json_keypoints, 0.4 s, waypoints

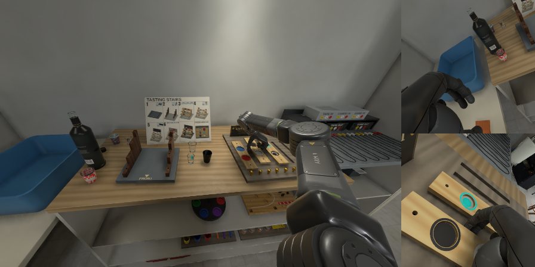R 392 -717 36, 0 0 -100, -53 -85 0, 66, tips 15 6 125, 24 87 126, 6 87 125, -10 40 66, -21 39 60. L 403 299 308, 8 -3 -100, -96 26 -9, 36, tips 16 -21 124, 23 -72 125, 6 -72 126, -10 -40 66, -22 -39 60. Base. Head -37 29. Camera 89 -56 515, 67 -53 -51, -60 -80 3
{"right": {"points": [392.1, -717.6, 156.2, 415.2, -680.8, 36.4, 369.4, -753.7, 36.1], "thumb": [15.1, 5.8, 124.7], "index": [23.6, 86.8, 125.8], "middle": [6.5, 86.9, 125.3], "ring": [-10.1, 40.1, 65.9], "little": [-21.2, 38.9, 59.5]}, "left": {"points": [392.6, 302.1, 427.5, 375.7, 306.1, 305.5, 429.6, 291.7, 310.4], "thumb": [15.7, -21.4, 123.9], "index": [23.3, -72.3, 125.2], "middle": [6.1, -72.5, 125.7], "ring": [-9.8, -40.1, 65.8], "little": [-21.7, -38.7, 59.6]}, "base": [0.0, 0.0, 0.000], "head": [-0.650, 0.499]}

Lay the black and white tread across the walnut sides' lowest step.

{"right": {"points": [392.1, -717.8, 156.6, 413.2, -684.1, 36.8, 371.5, -750.5, 36.4], "thumb": [15.1, 9.8, 124.7], "index": [23.6, 83.8, 125.8], "middle": [6.5, 81.9, 125.3], "ring": [-10.2, 40.3, 65.4], "little": [-20.9, 38.9, 59.6]}, "left": {"points": [392.8, 302.0, 427.4, 375.7, 306.0, 305.4, 430.0, 291.5, 310.3], "thumb": [15.5, -21.3, 123.9], "middle": [6.1, -72.1, 125.6], "ring": [-9.9, -40.1, 65.2], "little": [-21.5, -38.7, 59.6]}, "base": [0.0, -0.2, 0.000]}
